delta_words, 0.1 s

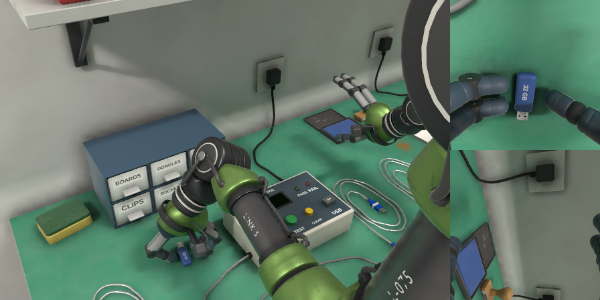R 273 509 860, -51 18 84, -10 -98 15, 126, tips 0 -75 146, 12 74 147, -12 74 147. L -78 648 541, -2 100 8, -93 1 -37, 31, tips 0 26 131, 12 -22 130, -12 -22 131. Camera 655, 0 59 81, 100 0 0

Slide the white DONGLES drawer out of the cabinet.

R right 0t500500500i500500500m500500500 L up 38 close 3t500497499i500500500m500500500
